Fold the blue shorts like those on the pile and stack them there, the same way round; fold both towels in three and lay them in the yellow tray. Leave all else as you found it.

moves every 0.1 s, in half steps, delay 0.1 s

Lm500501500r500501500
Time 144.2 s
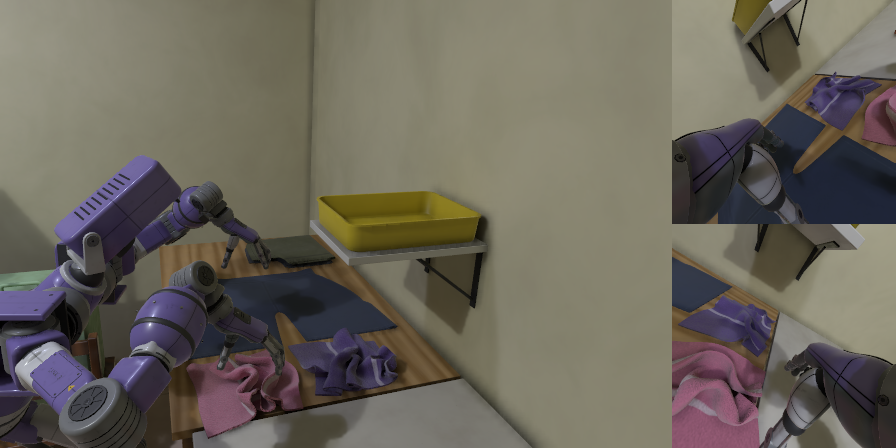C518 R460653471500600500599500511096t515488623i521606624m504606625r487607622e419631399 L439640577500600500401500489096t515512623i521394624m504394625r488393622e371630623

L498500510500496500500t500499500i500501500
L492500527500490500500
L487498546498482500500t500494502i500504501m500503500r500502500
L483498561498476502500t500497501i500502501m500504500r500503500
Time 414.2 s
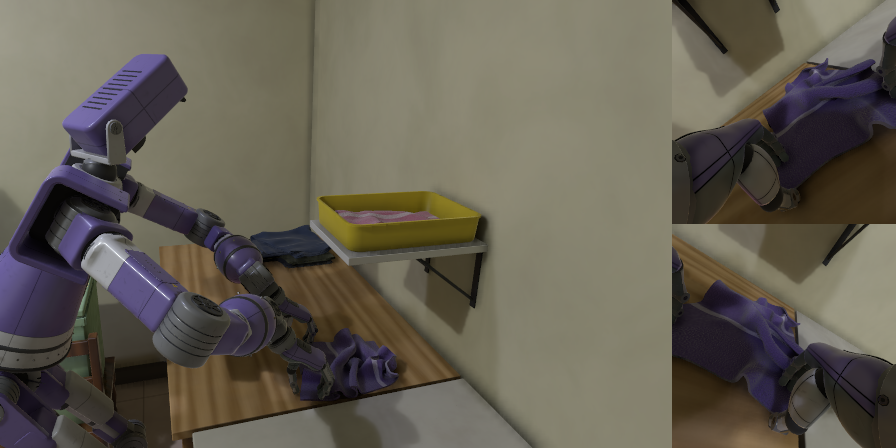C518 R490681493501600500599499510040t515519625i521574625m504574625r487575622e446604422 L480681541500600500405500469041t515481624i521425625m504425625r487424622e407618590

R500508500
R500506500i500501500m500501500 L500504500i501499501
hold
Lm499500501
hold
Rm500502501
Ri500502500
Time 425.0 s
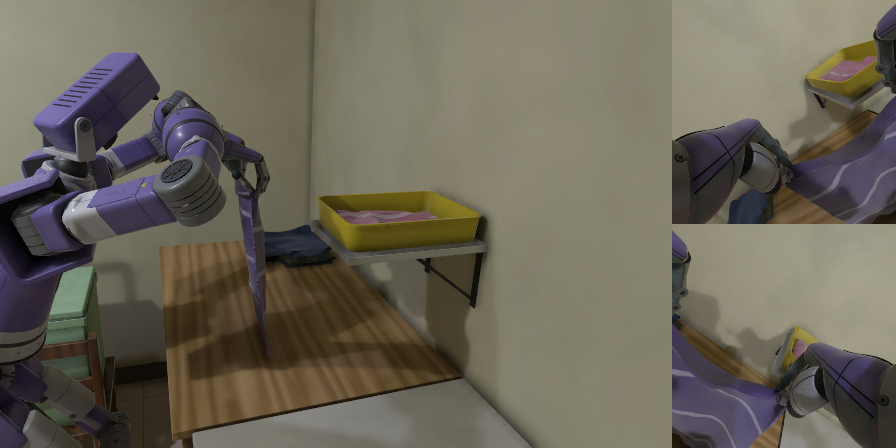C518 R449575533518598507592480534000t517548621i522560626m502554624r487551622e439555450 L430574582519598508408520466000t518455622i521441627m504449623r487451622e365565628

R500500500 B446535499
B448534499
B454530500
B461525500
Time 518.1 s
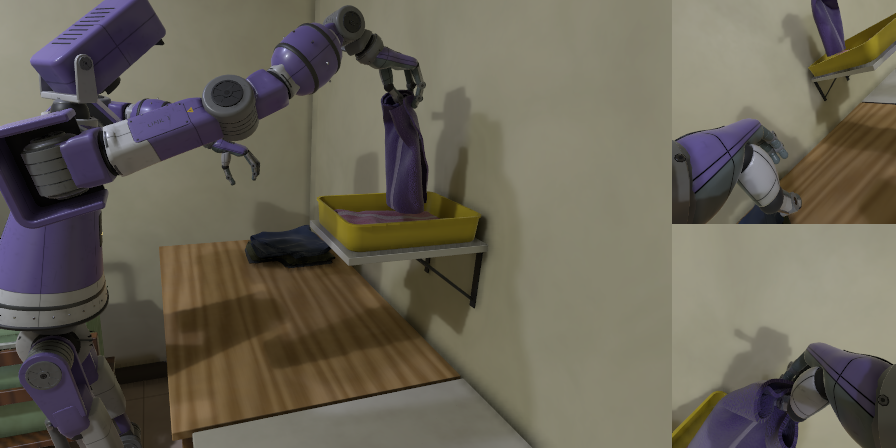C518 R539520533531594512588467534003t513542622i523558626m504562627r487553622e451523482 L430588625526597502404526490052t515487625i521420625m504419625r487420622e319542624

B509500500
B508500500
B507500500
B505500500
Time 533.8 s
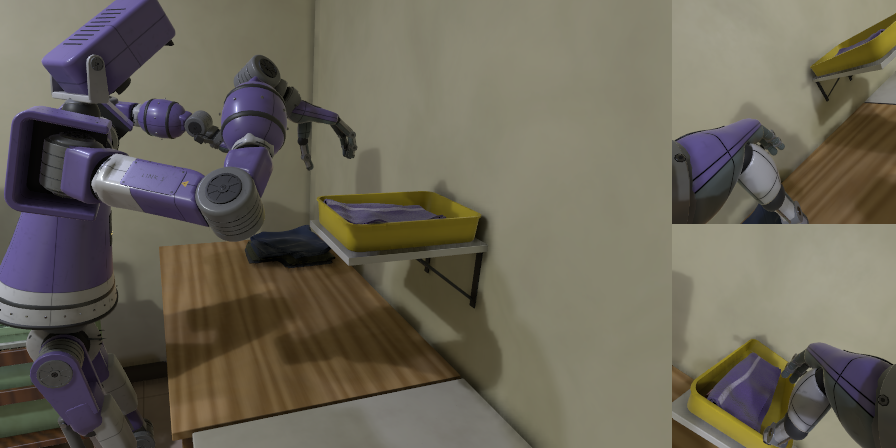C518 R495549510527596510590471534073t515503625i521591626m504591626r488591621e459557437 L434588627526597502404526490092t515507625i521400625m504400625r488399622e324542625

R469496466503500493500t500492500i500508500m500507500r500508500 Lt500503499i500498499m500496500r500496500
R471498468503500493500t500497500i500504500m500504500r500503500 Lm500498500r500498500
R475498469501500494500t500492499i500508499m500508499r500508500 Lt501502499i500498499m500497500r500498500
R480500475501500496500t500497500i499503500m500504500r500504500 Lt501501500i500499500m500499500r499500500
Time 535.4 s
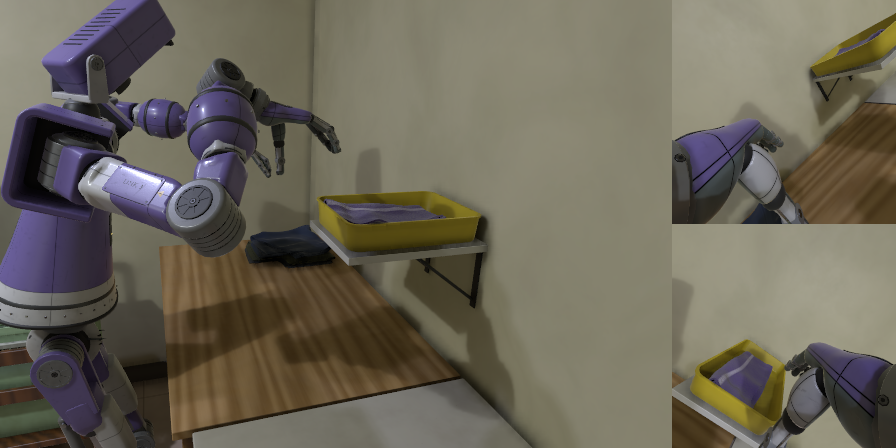C518 R485548498535593513587463533096t515488623i521606624m504606625r487607622e453559424 L434588627526597502404526490096t515512623i521394624m504394625r488393621e324542625

hold
hold
hold
hold
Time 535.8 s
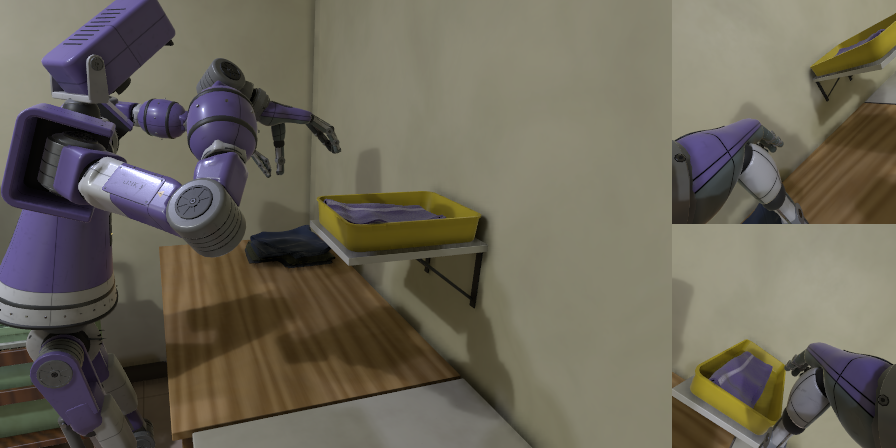C518 R485548498535593513587463533096t515488623i521606624m504606625r487607622e453559424 L434588627526597502404526490096t515512623i521394624m504394625r488393621e324542625

done
